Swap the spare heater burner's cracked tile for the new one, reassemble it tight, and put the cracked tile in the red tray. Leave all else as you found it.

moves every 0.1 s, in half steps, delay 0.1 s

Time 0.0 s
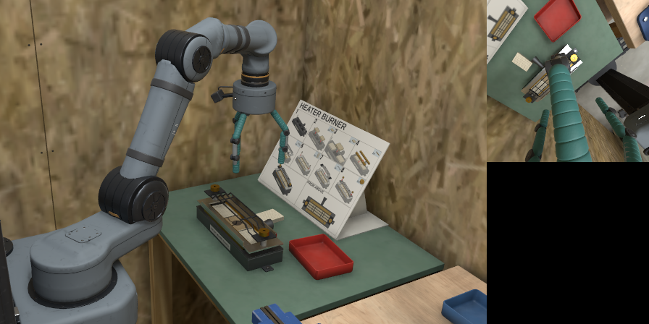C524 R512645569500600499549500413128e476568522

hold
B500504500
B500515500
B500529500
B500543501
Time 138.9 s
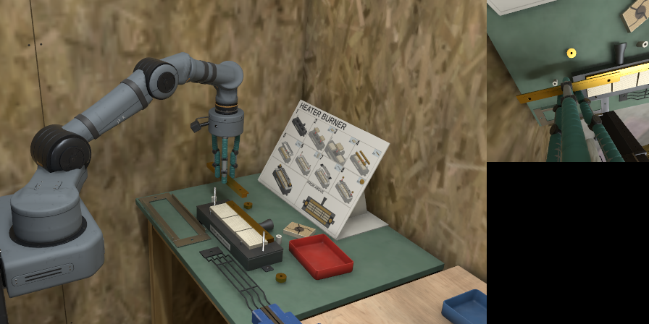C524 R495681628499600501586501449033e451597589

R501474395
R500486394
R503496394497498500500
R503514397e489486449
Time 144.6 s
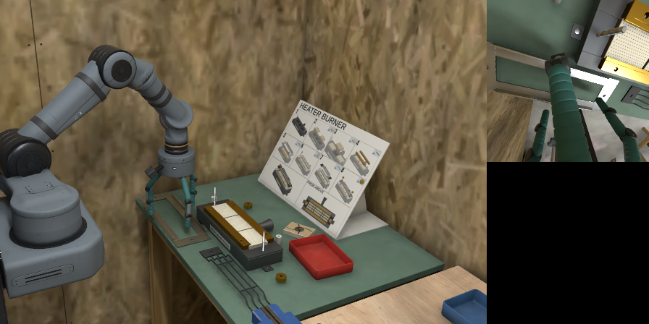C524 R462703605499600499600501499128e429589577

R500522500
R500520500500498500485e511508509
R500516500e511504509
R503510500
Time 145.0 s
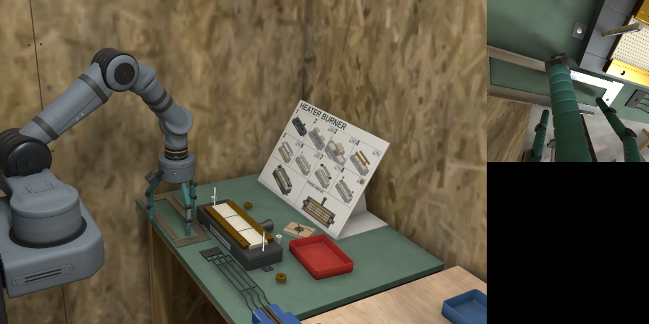C524 R462708605499600499600501500127e430591578

R500504500
hold
hold
R500500500501500499494
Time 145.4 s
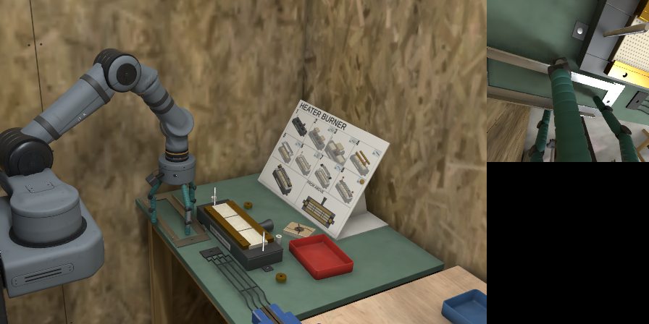C524 R462709605499600499600501500117e431592579

hold
hold
hold
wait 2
R500482500
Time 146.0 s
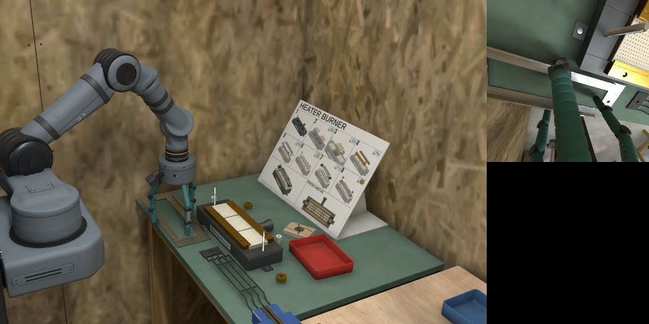C524 R462709605499600500600501500117e431592579

R501458499
R503432497
R510414493
R528412483
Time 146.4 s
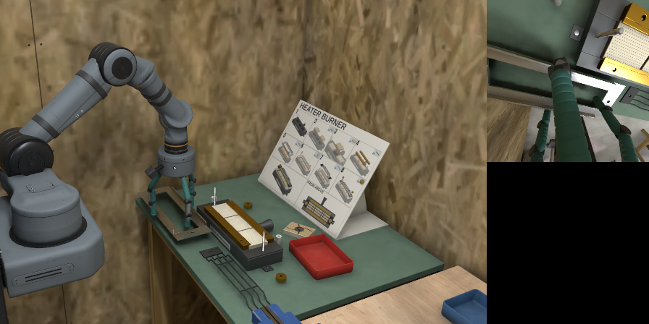C524 R462700605500600500600500500117e429586576

R547418474
R566432464
R575446460
R584458454
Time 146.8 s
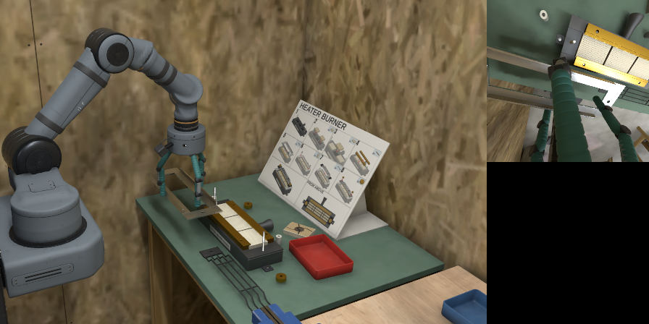C524 R472683600500600500600500500117e430578571

R587468454
R590478452e561512482
R590486452500500500500e561520482
R584494454e562520484
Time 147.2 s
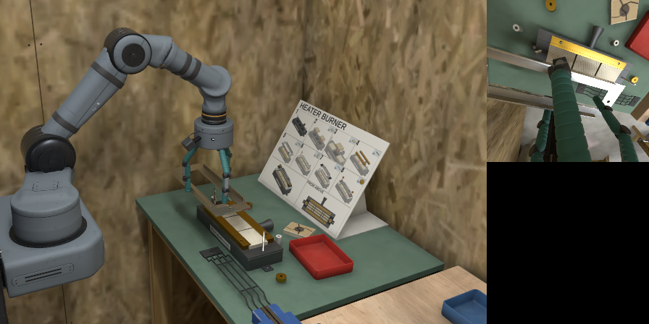C524 R490676591499600500600501500117e442578567

R577502459e564516485
R558516468e547518488
R538526479
R517530492
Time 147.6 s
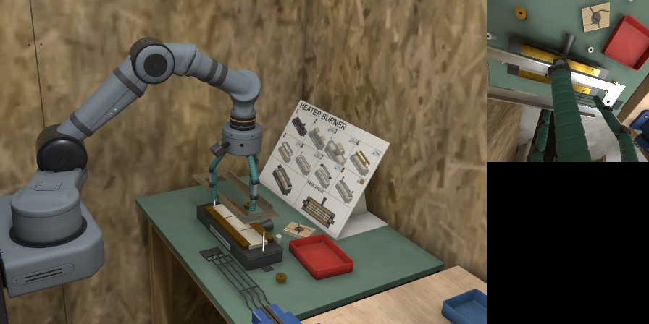C524 R507677582498600500600502500117e455582564

R506528497
R500518500
R500506500500500500500
hold
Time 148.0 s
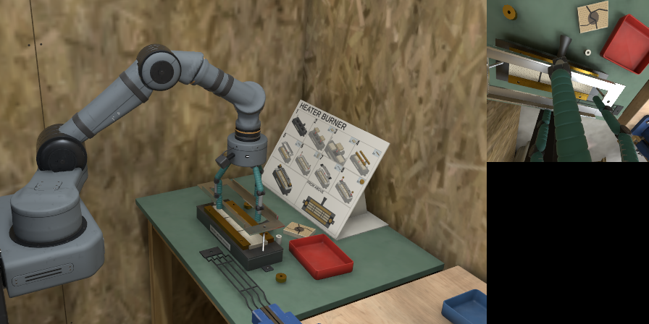C524 R509683581499600500600501500117e458585564

hold
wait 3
R499500499
R497502497
R496504499
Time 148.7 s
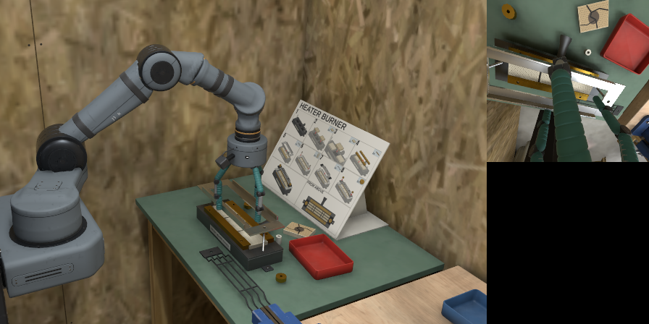C524 R509683581499600499600501500117e458585564

R497504500
R500506500
R500508500
R500508500
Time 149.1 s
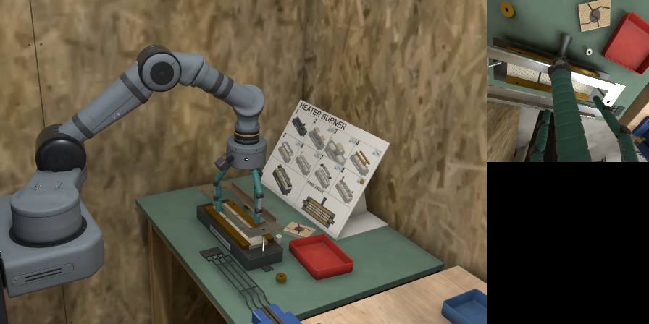C524 R509685581499600500600501500117e458586564

R500506500
R500502500
R500500500
hold
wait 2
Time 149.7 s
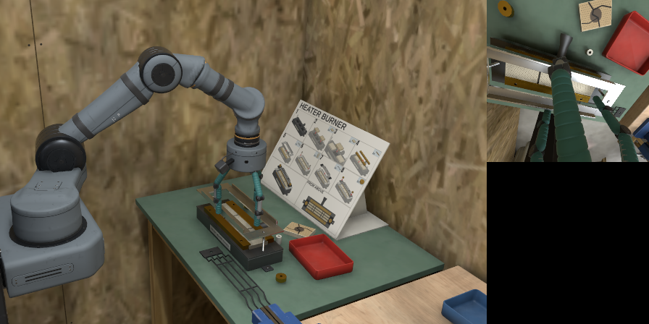C524 R509686581499600499600501500117e458587564

R500512500
R500524500
R500528500
R500524500
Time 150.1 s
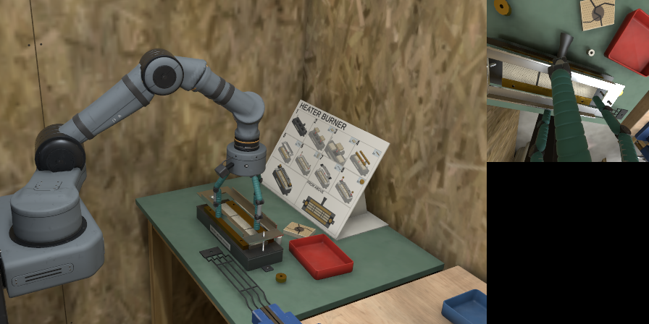C524 R509690581499600499600501500117e459588564

R499522499
R500518497
R500514500
R500512500501500501511
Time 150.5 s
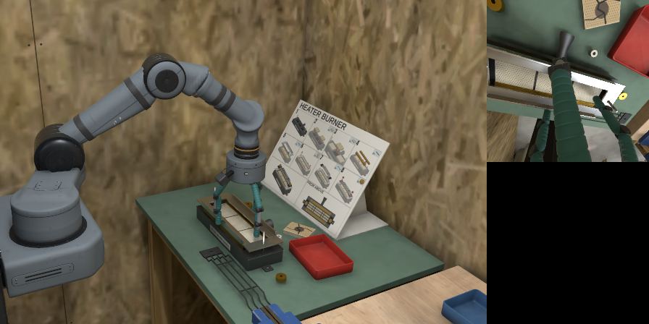C524 R509695580499600499600501500117e460590565

hold
hold
hold
hold
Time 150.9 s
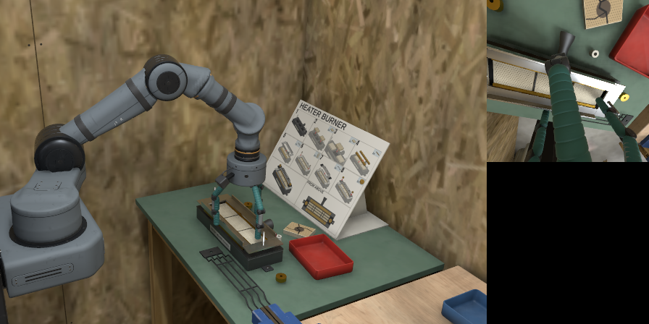C524 R509696580499600500600501500128e461591564

hold
R500478500
R499454501500502500460
R494446511500502500460
R488452525500504500460
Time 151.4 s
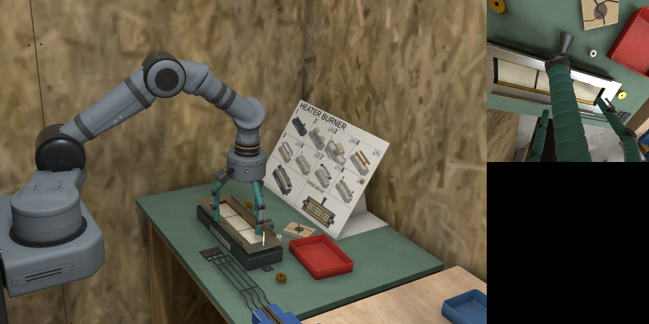C524 R509691581499600500600501500127e460588564

R480460553500508500460
R471466579500514500460
R465474596500516500460
R462482599500516500460e475514549
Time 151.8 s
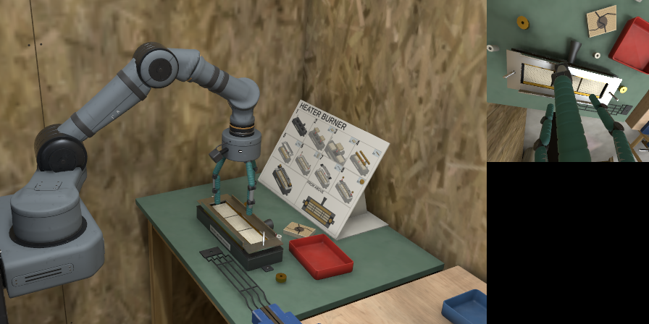C524 R504682591499600500600501493096e455585569

R462488601500516500460
R461494603500516500460
R462498601501518499460
R463504600501518499500
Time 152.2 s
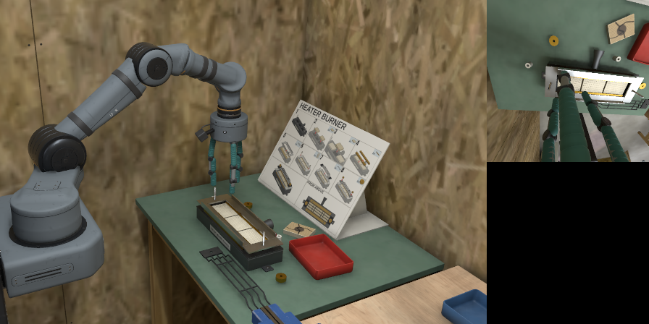C524 R496679613500600499598500481060e450588580

R463510597503516500500
R468518587503514500500
R478528563503510500500
R488540537503506500500e498538524
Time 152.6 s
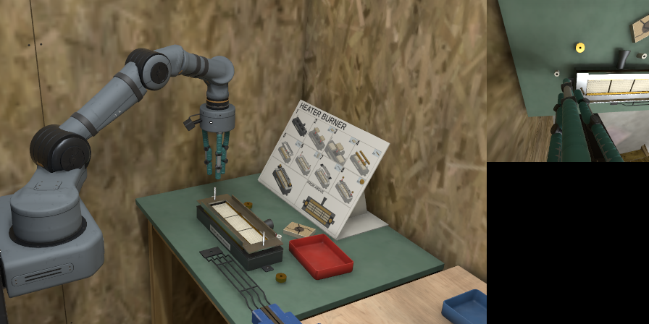C524 R488681633500600499595500469029e448595591

R498558516e498544513
R500570506e500542508
R501562501e503532506
R500546500e500522503
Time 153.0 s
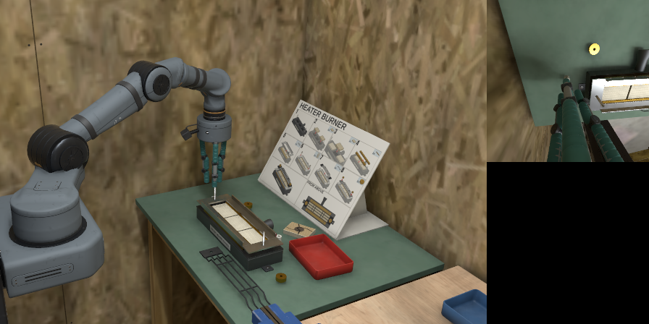C524 R486692638500600500594500466029e448603596

R501522499e500510500
hold
R500500500
hold
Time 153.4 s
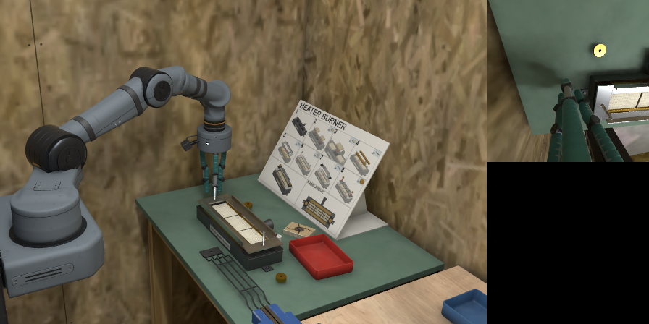C524 R486698638500600500594500466029e448606596

hold
hold
R500510500
R501522501
R501530501
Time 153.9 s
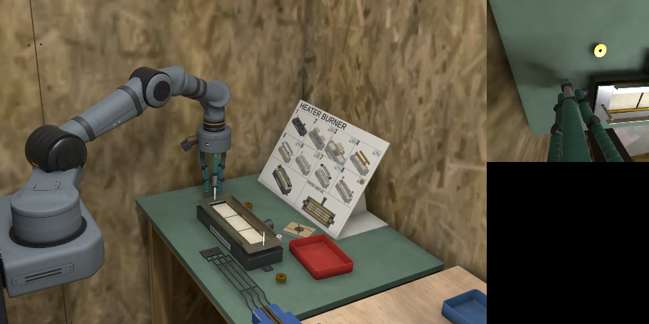C524 R486699638500600501594500466029e448607596

R503532500499500499471
R500522500
R500512500
R500504500
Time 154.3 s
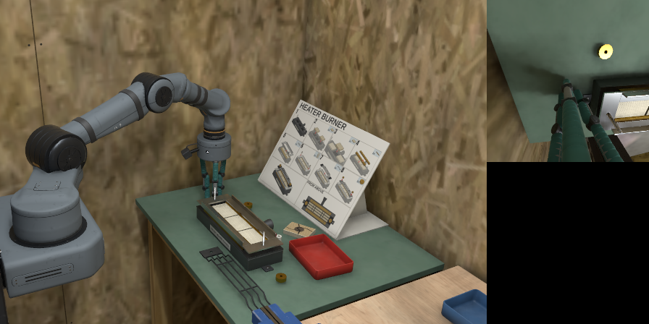C524 R486705638500600500594500466023e448610597

hold
hold
hold
hold
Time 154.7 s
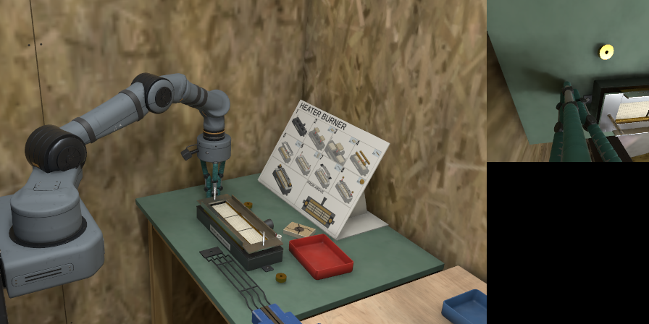C524 R486706638501600500594499466014e448611597

hold
hold
R500484500
R500462500
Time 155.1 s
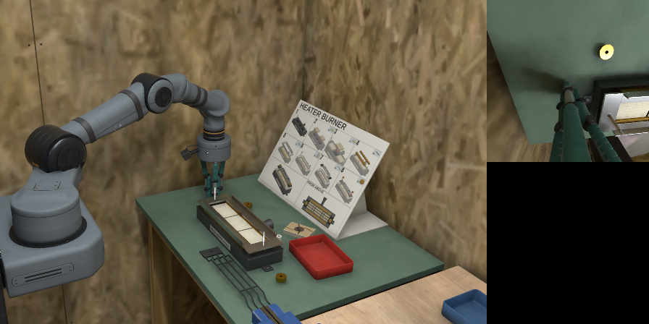C524 R486706638501600500594499466014e448611597

R500438492
R500424480
R502418467
R502422456
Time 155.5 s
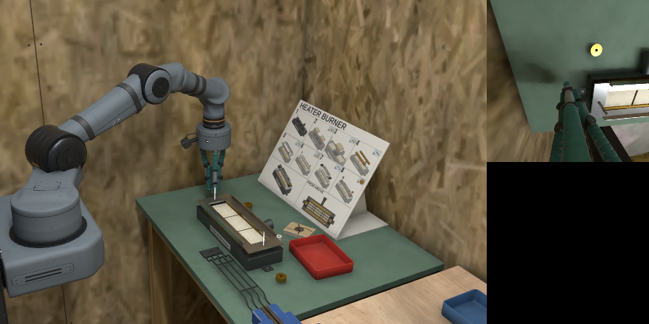C524 R486694636501600501594499466014e447602594

R504430443
R505442436
R505462439
R502482448
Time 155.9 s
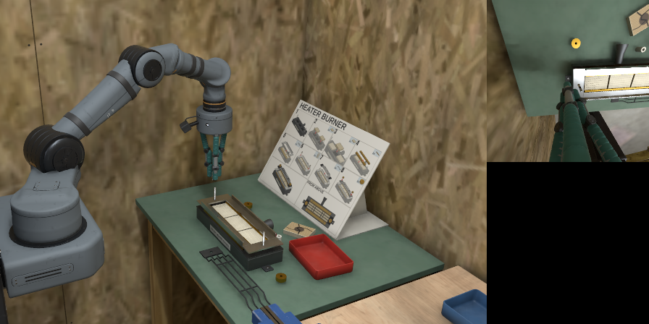C524 R487679625501600501594499466014e444590586

R502506467
R502520484499500501500e503512497
R501518496
R501508499
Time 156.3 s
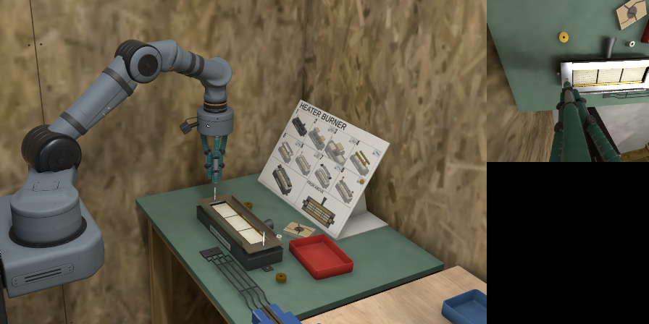C524 R488678618500600500594500466014e444587582

R500502500
hold
hold
hold
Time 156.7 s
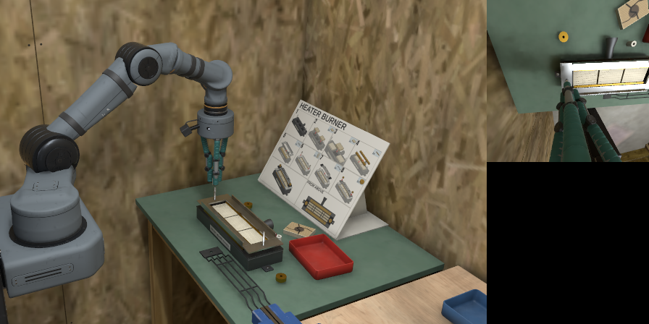C524 R488680618500600500594500466014e444588582

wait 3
R500502500
R499504501
R499506501
R499508501
R500510500
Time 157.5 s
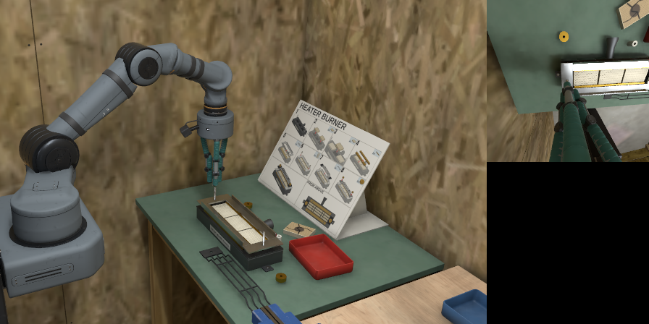C524 R488680618500600500594500466014e444589582

R500510500
R499510499
R499508499
R500506500
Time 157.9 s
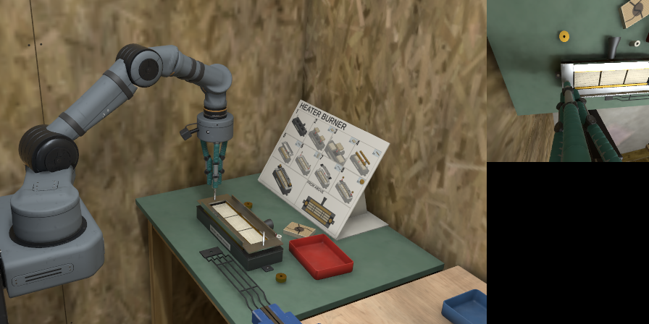C524 R488682618500600500594500466014e444589582

R500502500
hold
hold
hold
R500512500
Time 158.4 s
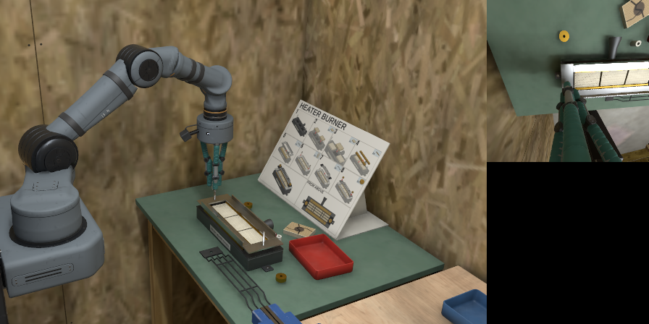C524 R488683618500600500594500466014e444590582

R500522500
R500526500
R500524500
R500522500
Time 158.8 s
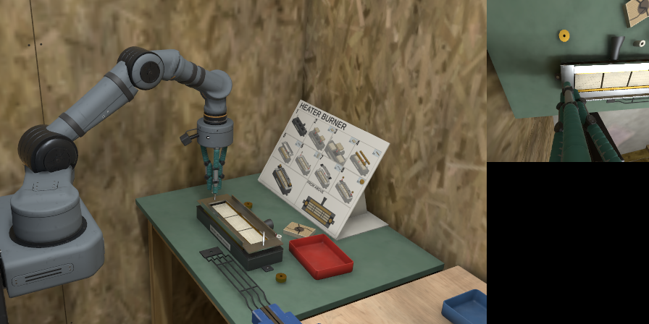C524 R488687618500600500594500466014e444591583

R500518500
R500514500
R500510500500500500514
R500506500
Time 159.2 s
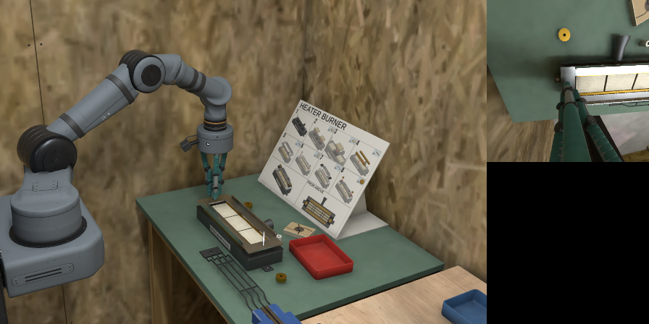C524 R488691618500600500594500466014e445593583

hold
hold
hold
hold
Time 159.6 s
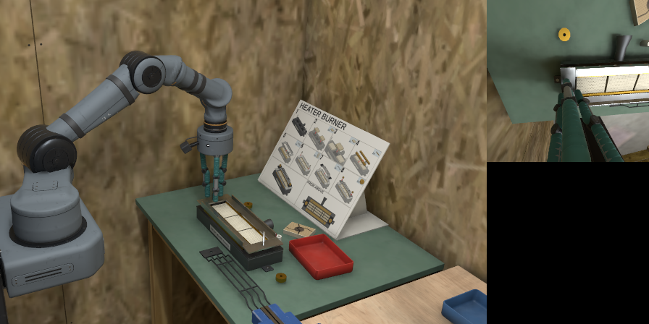C524 R488692618500600500594500466028e445594584

hold
hold
R500478500
R500456500
R504450496
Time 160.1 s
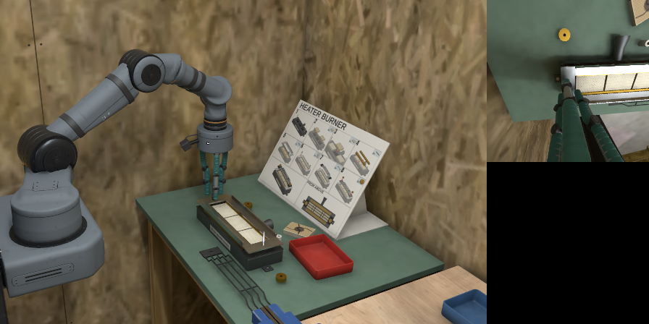C524 R488688618500600500594500466028e445593583

R514456489
R536464474
R556472457
R570486446e543504472
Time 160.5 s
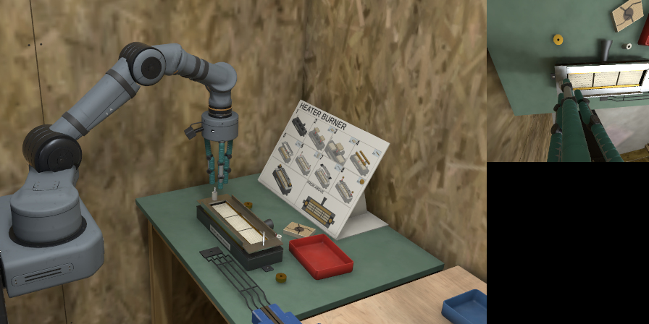C524 R493679614500600500594500466028e446588581

R576496440
R579504437
R580510439
R580518439
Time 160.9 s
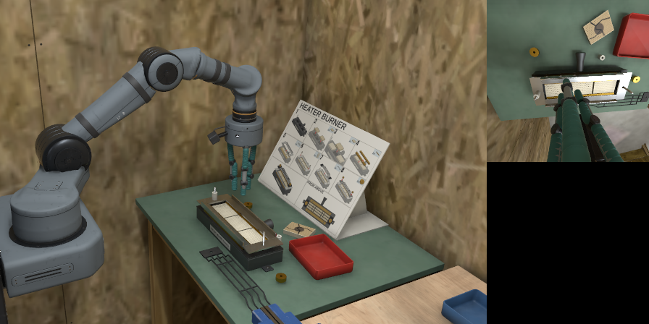C524 R509679601500600500594500466028e457589575

R579524440
R573536443
R569544447
R554556458e541546479
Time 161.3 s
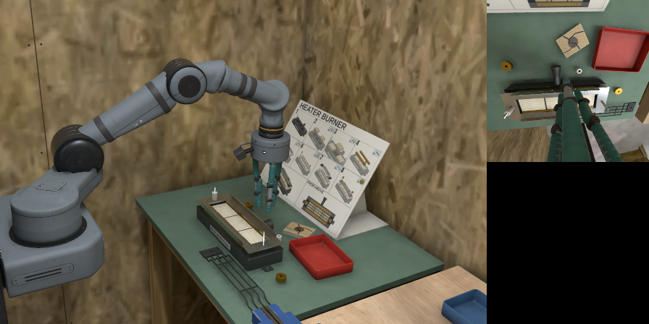C524 R526685589499600500594501466028e471594569

R537562472
R517552489
R506536497
R500520500
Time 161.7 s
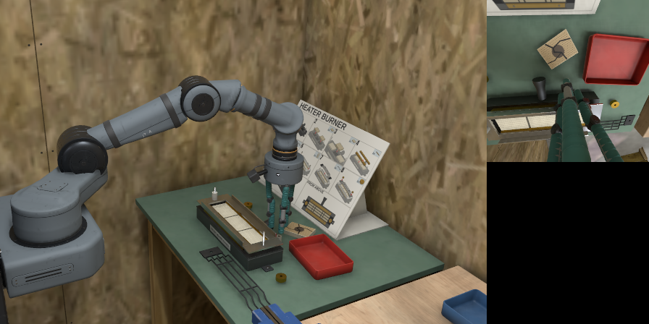C524 R533697584499600500594501466028e480603566

hold
hold
hold
hold
R500512500
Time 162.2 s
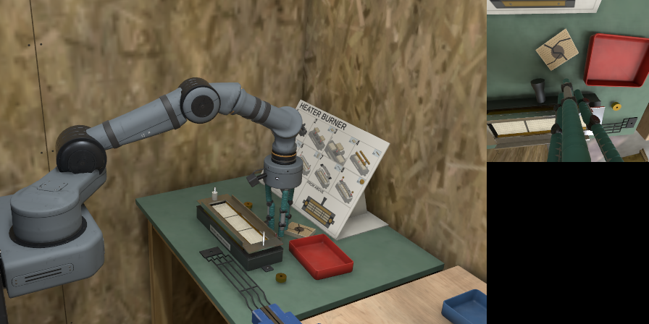C524 R533698583500600500594500466028e480604566

R500524500
R501532501
R501530501499500499472
R500522500
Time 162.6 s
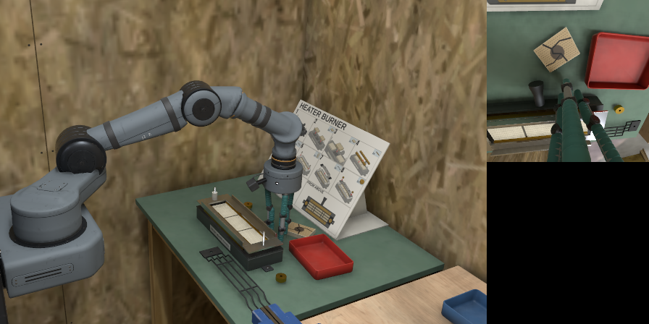C524 R533703584500600500594500466028e480607566

R500512500
hold
hold
hold
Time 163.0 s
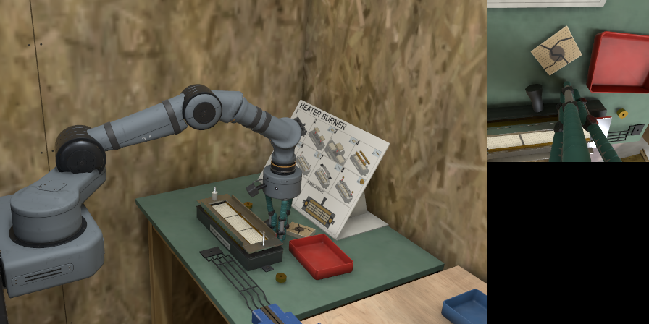C524 R533706584500600500594500466015e481609567

hold
hold
hold
hold
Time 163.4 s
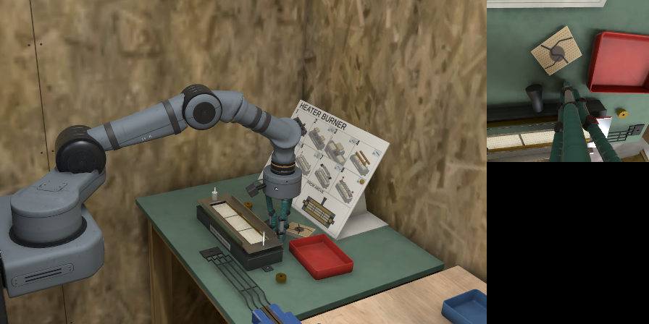C524 R533706584500600500594500466014e481609567

R500480500
R499456499
R493428490
R489412480
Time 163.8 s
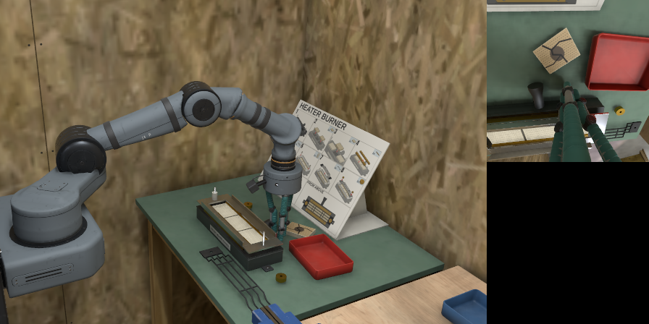C524 R533701584501600500594499466014e480606566

R481408463
R475416446e466440468
R467430432e461446463
R461446423e458450460
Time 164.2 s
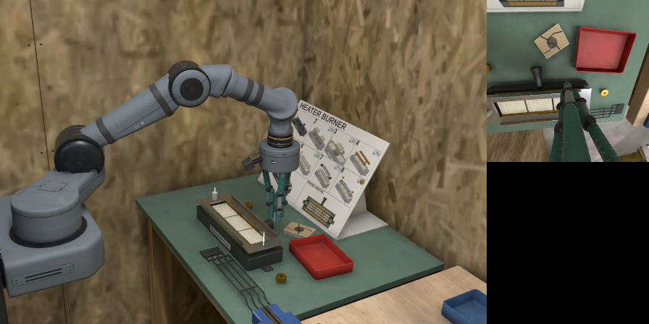C524 R529683576501600500594499466014e473592561

R463472425e464462463
R468494436e474476470
R481514457e488494481
R490524479
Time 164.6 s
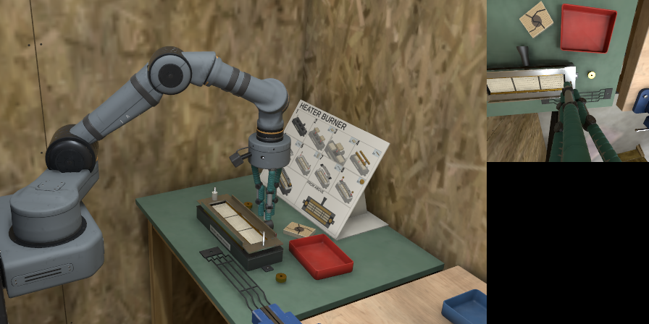C524 R522675561501600500594499466014e465584553

R496520493
R499510499
hold
hold
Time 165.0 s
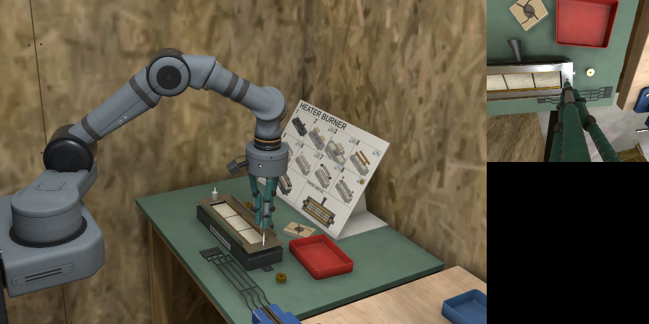C524 R521679558500600500594500466014e465585552

hold
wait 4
R500502500
R500506500
R500508500
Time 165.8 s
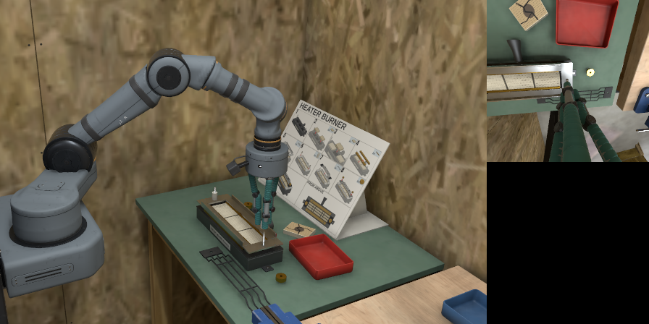C524 R521679558500600500594500466014e465585552

R500510500
R500510500
R500510500
R500508500
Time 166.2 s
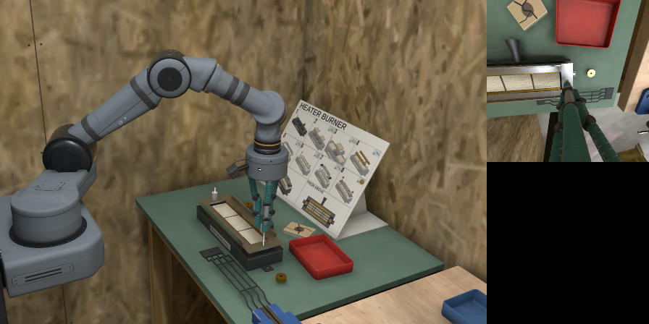C524 R521681558500600500594500466014e466586552

R500508500
hold
R500502500
hold
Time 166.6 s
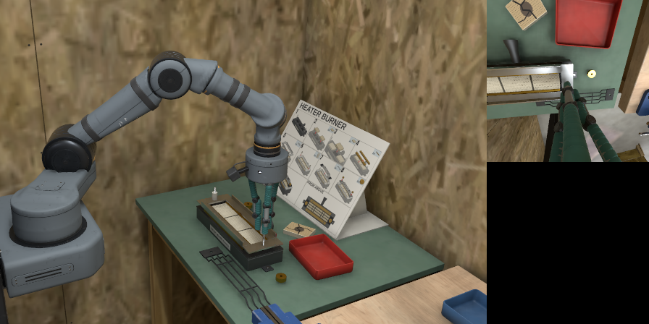C524 R521683558500600500594500466014e466586552

hold
hold
R500512500
R500522500
R500526500
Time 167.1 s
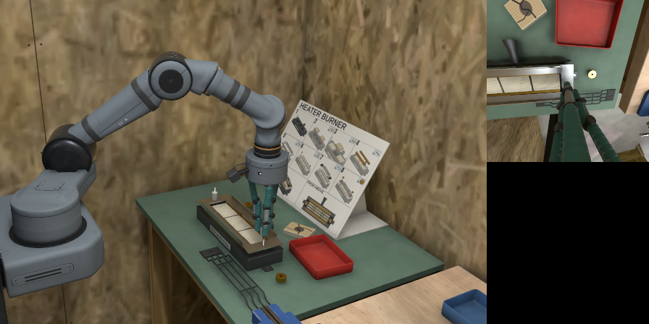C524 R521685558500600500594500466014e466587552

R500524500
R500520500
R500518500
R500514500
